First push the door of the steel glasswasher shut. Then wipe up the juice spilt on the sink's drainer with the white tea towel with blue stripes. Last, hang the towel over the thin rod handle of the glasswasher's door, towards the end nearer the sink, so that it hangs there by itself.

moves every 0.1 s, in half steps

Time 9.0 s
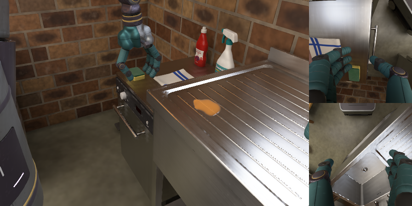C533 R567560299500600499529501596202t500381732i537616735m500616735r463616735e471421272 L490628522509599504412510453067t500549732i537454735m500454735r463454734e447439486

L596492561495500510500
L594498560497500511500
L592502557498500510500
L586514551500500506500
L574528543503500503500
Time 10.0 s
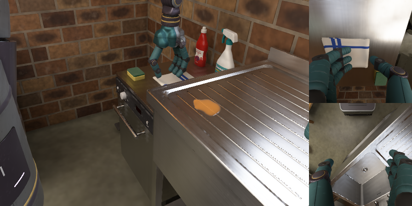C533 R567560299500600499529501596202t500381732i537616735m500616735r463616735e471421272 L522636540499600499412498453067t500549732i537454735m500454735r463454734e467466489

hold
L497496500
hold
L494496500
L494494500
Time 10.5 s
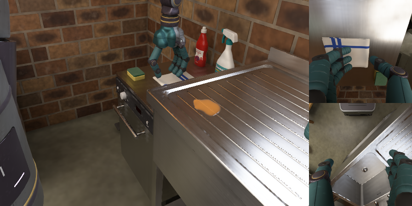C533 R567560299500600499529501596202t500381732i537616735m500616735r463616735e471421272 L521636540500600500412500453067t500549732i537454735m500454735r463454734e467465489

hold
L497494497
hold
hold
L497508500
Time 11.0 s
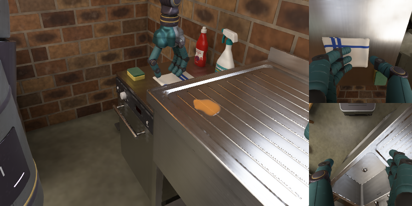C533 R567560299500600499529501596202t500381732i537616735m500616735r463616735e471421272 L521635540500600500412500453067t500549732i537454735m500454735r463454734e467464489

L496520501
L494530500
L497528500
L497526500
L497522500
